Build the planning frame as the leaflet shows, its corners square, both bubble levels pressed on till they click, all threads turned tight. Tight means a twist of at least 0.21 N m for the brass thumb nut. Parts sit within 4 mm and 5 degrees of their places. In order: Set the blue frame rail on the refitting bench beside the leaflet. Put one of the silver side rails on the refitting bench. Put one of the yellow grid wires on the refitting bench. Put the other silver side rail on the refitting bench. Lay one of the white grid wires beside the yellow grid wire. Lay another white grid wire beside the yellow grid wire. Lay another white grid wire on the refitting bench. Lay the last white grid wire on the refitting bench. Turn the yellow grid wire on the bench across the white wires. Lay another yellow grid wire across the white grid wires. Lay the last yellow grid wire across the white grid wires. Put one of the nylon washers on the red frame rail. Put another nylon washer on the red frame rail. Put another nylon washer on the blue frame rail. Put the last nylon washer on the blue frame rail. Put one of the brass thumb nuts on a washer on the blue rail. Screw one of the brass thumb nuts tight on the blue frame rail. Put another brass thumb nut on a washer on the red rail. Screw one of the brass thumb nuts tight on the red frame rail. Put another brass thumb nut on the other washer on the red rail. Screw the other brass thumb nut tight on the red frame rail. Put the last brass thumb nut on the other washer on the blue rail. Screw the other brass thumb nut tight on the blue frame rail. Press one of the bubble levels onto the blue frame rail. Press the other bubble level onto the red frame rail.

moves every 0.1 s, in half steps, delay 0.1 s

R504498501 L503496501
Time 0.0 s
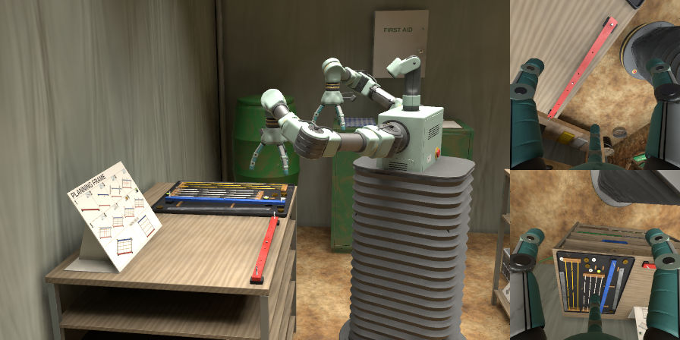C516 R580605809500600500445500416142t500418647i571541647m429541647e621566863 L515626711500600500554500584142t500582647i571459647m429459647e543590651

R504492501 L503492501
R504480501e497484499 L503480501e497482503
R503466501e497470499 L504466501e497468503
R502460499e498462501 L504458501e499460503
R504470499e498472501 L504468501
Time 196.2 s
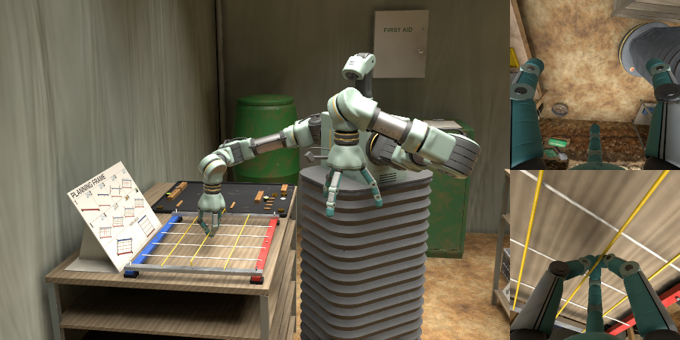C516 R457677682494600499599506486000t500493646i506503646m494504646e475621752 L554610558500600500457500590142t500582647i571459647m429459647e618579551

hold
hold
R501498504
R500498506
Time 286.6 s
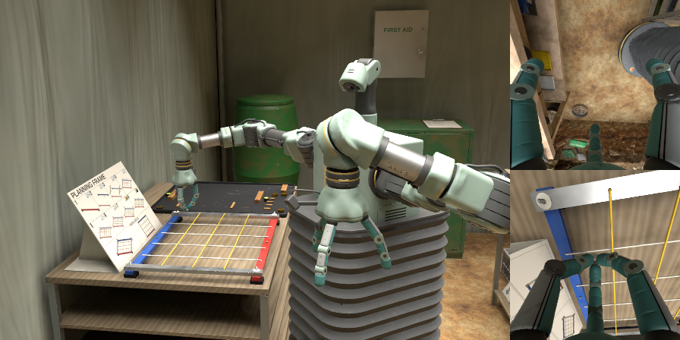C516 R429667724500600500570500428006t500489647i510506647m490506647e498598729 L537609471500600500457500590142t500582647i571459647m429459647e601579463

R459498347
R459498347
R459498347
R457496348
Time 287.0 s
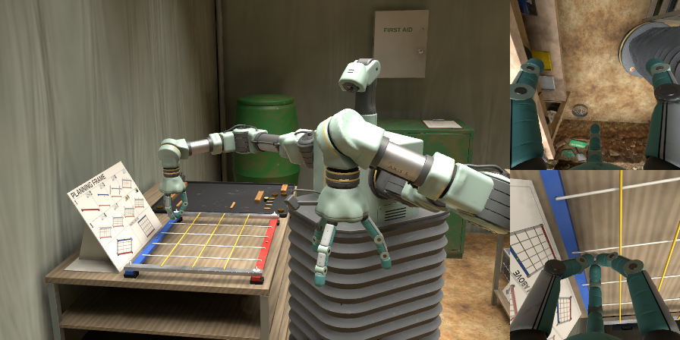C516 R420667697500600500569500428006t500489647i510506647m490506647e485604719 L537609471500600500457500590142t500582647i571459647m429459647e601579463

R457496348e419516411
R457496348
R457496348
R457496348
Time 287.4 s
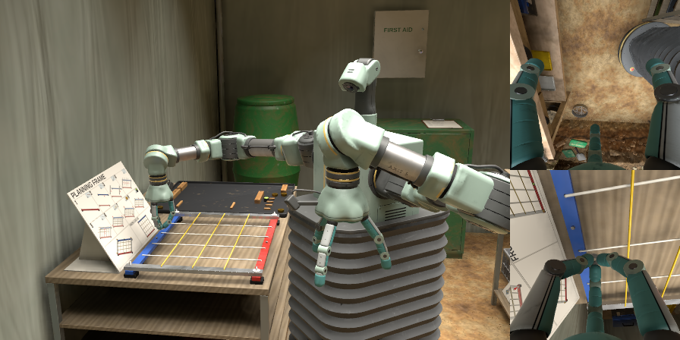C516 R414667675500600500570500428006t500489647i510506647m490506647e476606708 L537609471500600500457500590142t500582647i571459647m429459647e602579463

R457496348
R458498350
R460498355
R465498366
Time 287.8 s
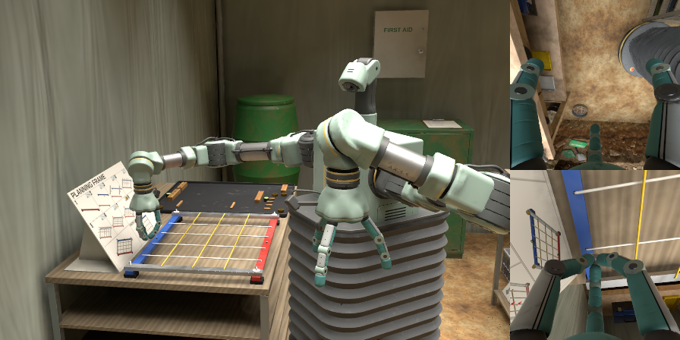C516 R406667651500600500570500428006t500489647i510506647m490506647e465607690 L537609471500600500457500590142t500582647i571459647m429459647e602579463

R469496386
R477496409
R485496442
hold
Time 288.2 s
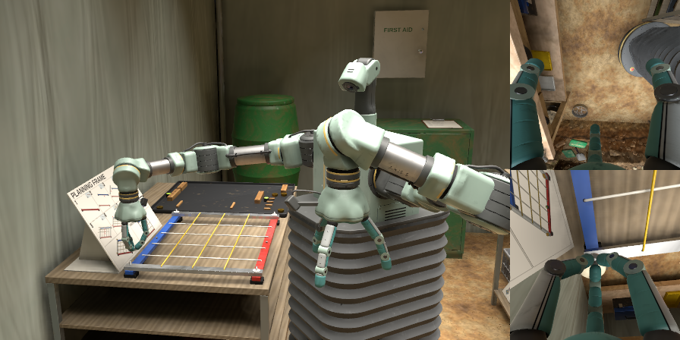C516 R400667631501600500570500428006t500489647i510506647m490506647e458608672 L537610471500600500457500590142t500582647i571459647m429459647e602579463

hold
hold
hold
hold
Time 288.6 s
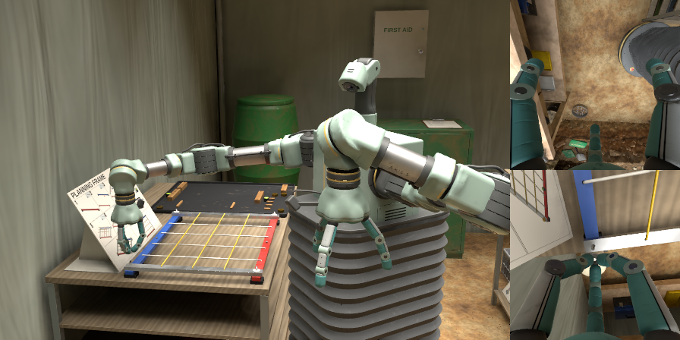C516 R399667627500600500570500428006t500489647i510506647m490506647e457607668 L538609471500600500457500590142t500582647i571459647m429459647e602579463

hold
hold
R501500504
hold
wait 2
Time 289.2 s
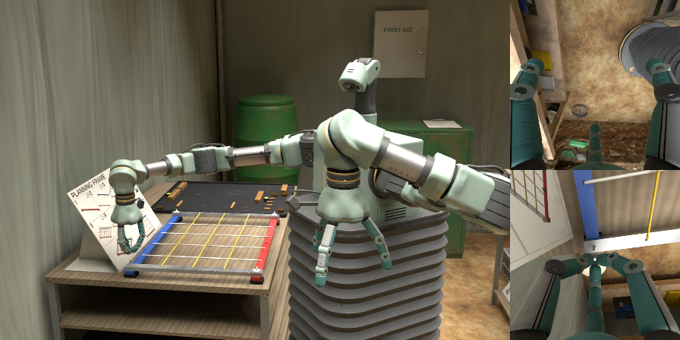C516 R399667627500600500570500428006t500489647i510506647m490506647e457607668 L538610471500600500457500590142t500582647i571459647m429459647e602579463

hold
R503504503
R501514504
R501524504
R501528504
R501530504
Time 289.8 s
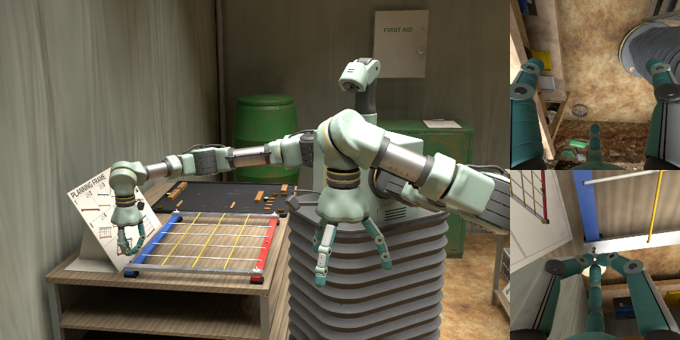C516 R399669627500600500570500428006t500489647i510506647m490506647e457609668 L538610471500600500457500590142t500582647i571459647m429459647e602579463

R503530503
R503528503
R503524501
R503518501
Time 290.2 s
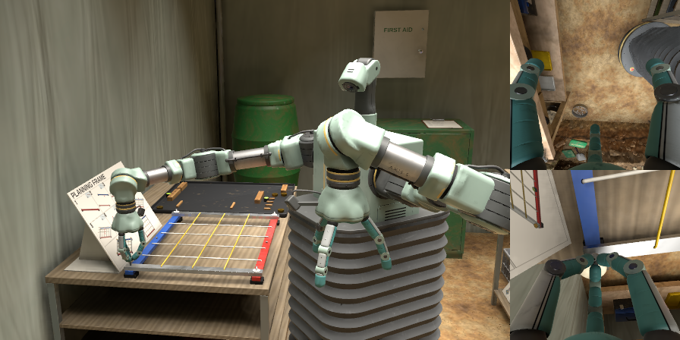C516 R399674628500600500570500428006t500489647i510506647m490506647e458611667 L538610471500600500457500590142t500582647i571459647m429459647e602579463

R503514501
R503508501t500505497i493496496m507496496
Rt500498499i500500498m500500498
Rt500493500i505503500m495502500
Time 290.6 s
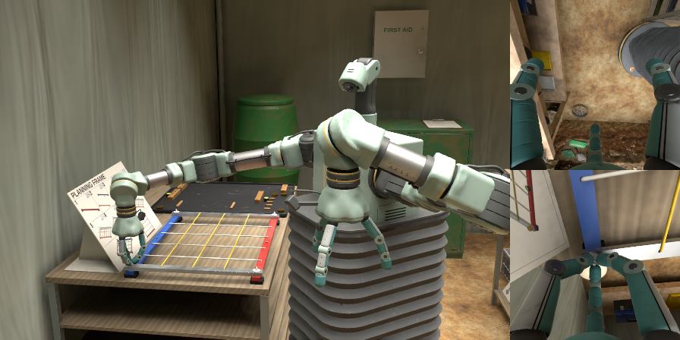C516 R399677628500600500570500428006t500489647i510506647m490506647e458613667 L538609471500600500457500590142t500582647i571459647m429459647e602579463

Rt500493500i506504500m494503500
Rt500495501
R503496501i502501501
R503486501
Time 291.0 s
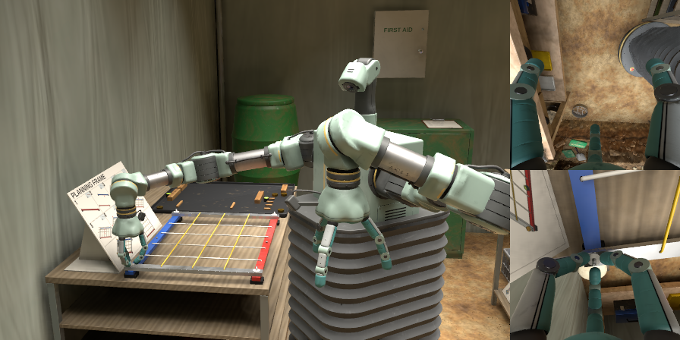C516 R399678628500600500570500428019t500483646i515509646m485509646e458613667 L538610471500600500457500590142t500582647i571459647m429459647e602579463

R503474501
R501464502
R503462501
R503472501
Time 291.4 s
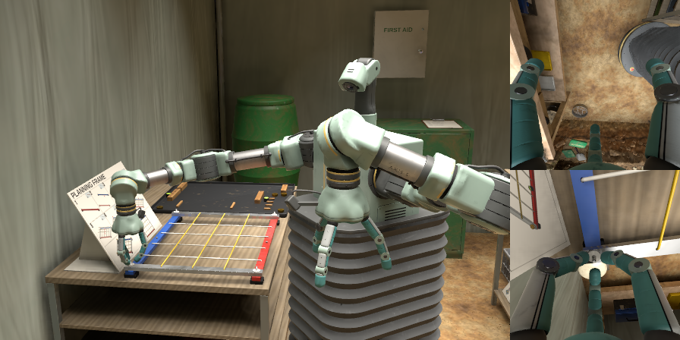C516 R399675628500600500570500428020t500482647i515509647m484509646e458612667 L538610471500600500457500590142t500582647i571459647m429459647e602579463

hold
hold
hold
hold
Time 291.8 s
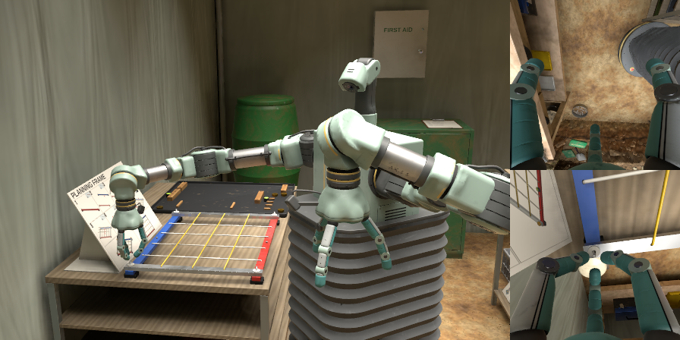C516 R399672628500600500570500428020t500482647i515509647m484509646e457610667 L538610471500600500457500590142t500582647i571459647m429459647e602579463

R507490508
R516484518500498500500t500496500i504502500m497502501
R533480538500496500500t500493500i506504500m494503501
R550480557500492500500m495503500
R571486582500490500500
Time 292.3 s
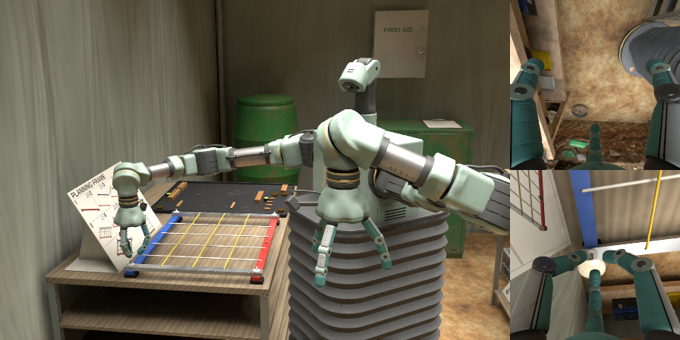C516 R401670630500600500570500429029t500477647i519511647m480511647e458609671 L537610471500600500457500590142t500582647i571459647m429459647e602579463

R587492600500486500500
R600496615500486500500
R606498619499484498500
R606498621499484498500
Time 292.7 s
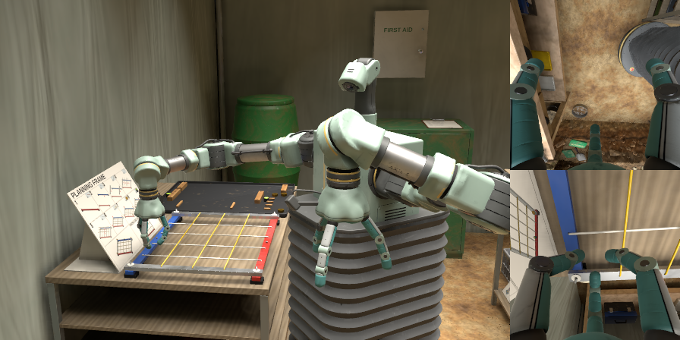C516 R417669649499600500576501435034t500475647i521513647m479512646e469608698 L538609471500600500457500590142t500582647i571459647m429459647e602579463

R606500621499484498500
R606500621500484500500
R607500623500484500500
R609500622500484500500
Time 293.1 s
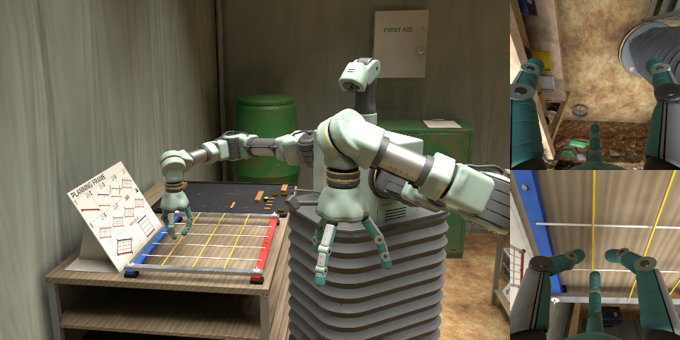C516 R432669666499600500581501441034t500475647i521513647m479512646e480606713 L538609471500600500457500590142t500582647i571459647m429459647e602579463

R609500622499484498500
R608498620499484498500
R606498621499484498500
R606498621499484498500
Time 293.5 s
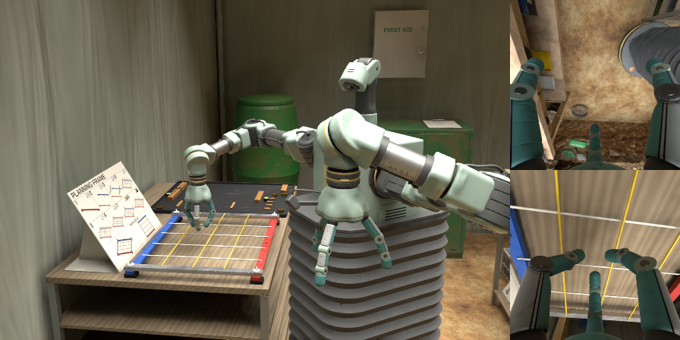C516 R449669685499600500586500449034t500475647i521513647m479512646e499598729 L538609471500600500457500590142t500582647i571459647m429459647e602579463

R606500621500484500500e627432547
R608500620500484500500e630434538
R608500620500484500500e629438528
R608498620500484500500e623442517
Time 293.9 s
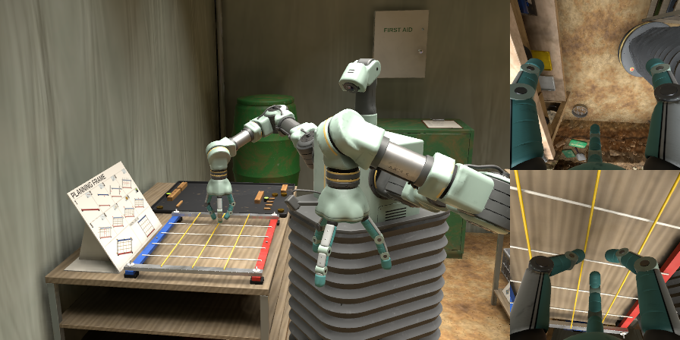C516 R469670707500600500591500458034t500475647i521513647m479512646e526583739 L538609471500600500457500590142t500582647i571459647m429459647e601579464

R606500621500484500500e616448509
R606500621500484500500e616452502
R606500621500484500500e608462497
R606500621502484499500e607468493
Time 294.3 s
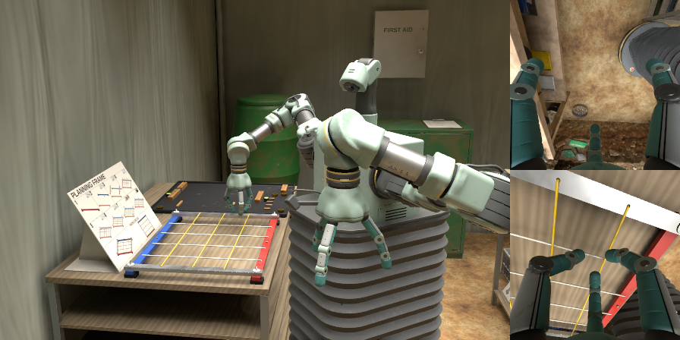C516 R484670724500600499594500465034t500475647i521513647m479512646e541577740 L538609471500600500457500590142t500582647i571459647m429459647e601579463

R606500621502484499500e597476489
R606500621502484499500e591482488
R608500620500484500500e582488486
R606500621500484500500e573496487
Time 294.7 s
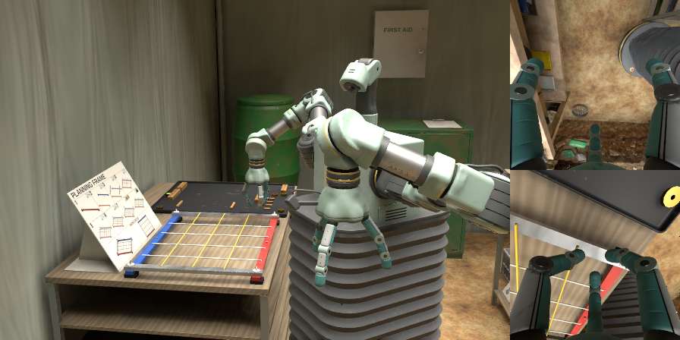C516 R501670743500600500596500474034t500475647i521513647m479512646e557572739 L538609471500600500457500590142t500582647i571459647m429459647e601579463

R603504618500484500500e563504488
R593512605500486500500e550516492
R578520586500488500500e535524497
R558528563502492499500e521528501
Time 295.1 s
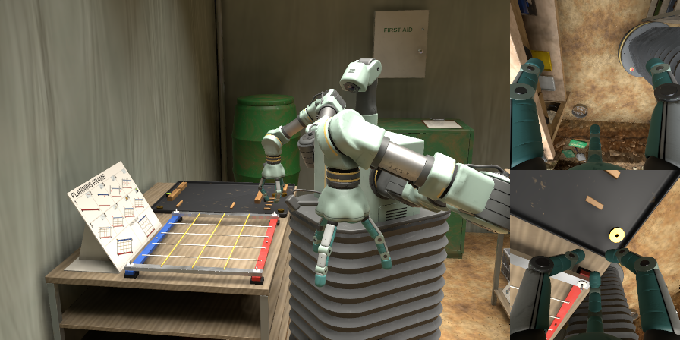C516 R517672762500600499598500482034t500475647i521513647m479512646e568573737 L538609471500600500457500590142t500582647i571459647m429459647e601579463

R539532542502494499500
R520524523
hold
hold
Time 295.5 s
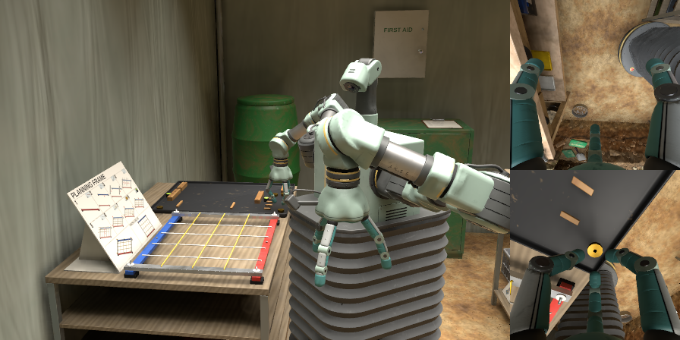C516 R523676768500600500599500485034t500475647i521513647m479512646e571577737 L537609471500600500457500590142t500582647i571459647m429459647e601579463

hold
R502498499
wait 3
R502498499
hold
hold
R502510499
R502524499
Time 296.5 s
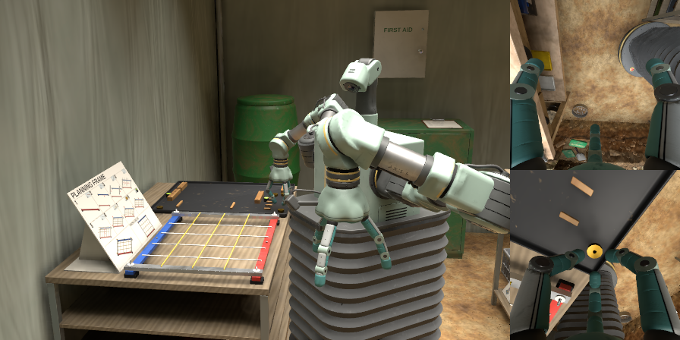C516 R523677768500600500599500485034t500475647i521513647m479512646e571577737 L537609471500600500457500590142t500582647i571459647m429459647e601579463

R500538500
R500542500
R500538500
R502530499
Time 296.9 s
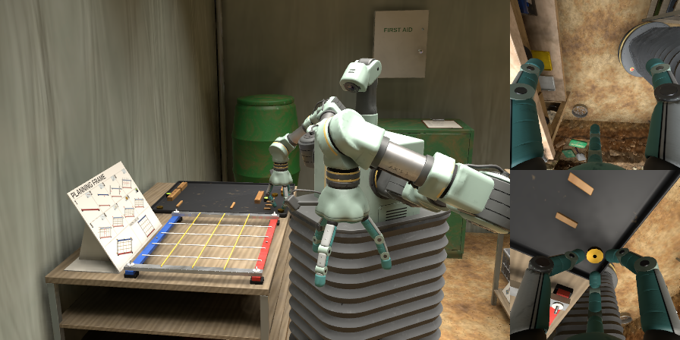C516 R523682768500600500599500485034t500475647i521513647m479512646e570580738 L538609471500600500457500590142t500582647i571459647m429459647e601579463

R502518499
hold
hold
Rt500505500i496497500m503498500
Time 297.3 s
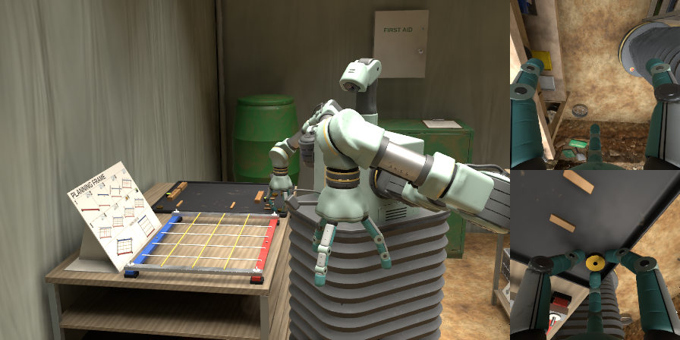C516 R523686768500600500599500485034t500475647i521513647m479512646e569583739 L537609471500600500457500590142t500582647i571459647m429459647e601579463

Rt500506500i495497500m508495500
Rt500506500i495497500m504498500
Rt500506500i495497500m504498500
Rt500505498i494496497m505497498
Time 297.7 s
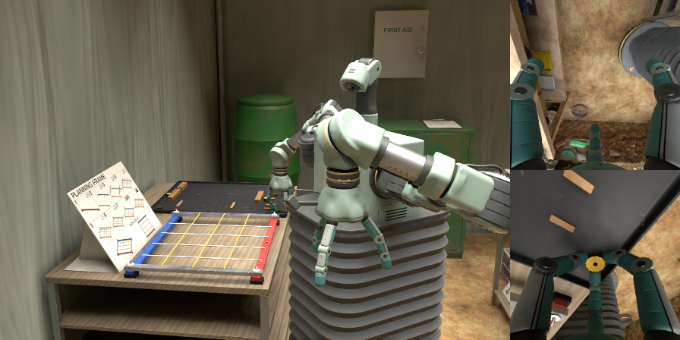C516 R523686768500600500599500485025t500480647i518511647m483510647e569583739 L537609471500600500457500590142t500582647i571459647m429459647e601579463

Rt500512493i484490490m516491491
Rt500515491i480488487m520488487
Rt500514493i481489489m520489488
Ri482490490m519489489
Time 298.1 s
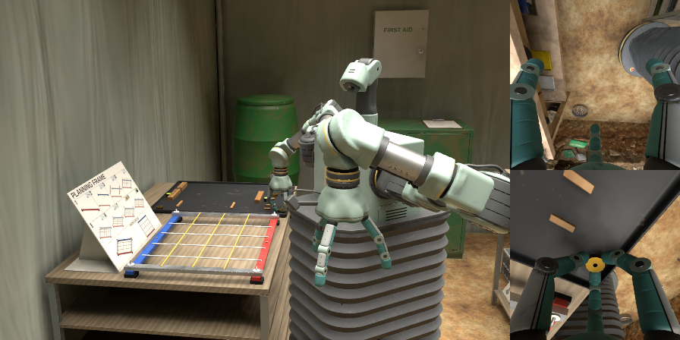C516 R523686768500600500599500485021t500482646i516509646m484509646e569583739 L537609471500600500457500590142t500582647i571459647m429459647e601579463

R503490501
R503480501i481491490
R503462501
R502448499
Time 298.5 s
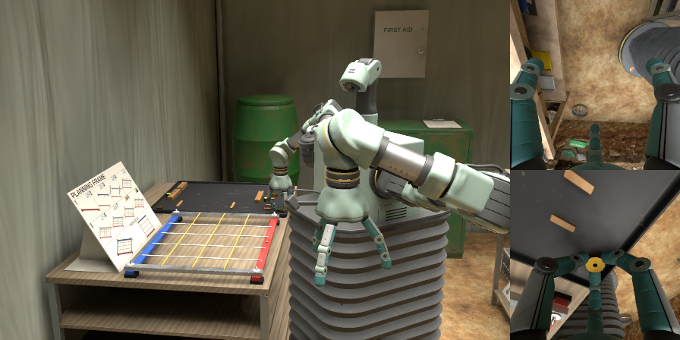C516 R523685768500600500599500485021t500482646i516509646m484509646e569582738 L537609471500600500457500590142t500582647i571459647m429459647e601579463

R502432499e515462489
R502422499
R502424499
R502432499t500515493i480490489m520488488
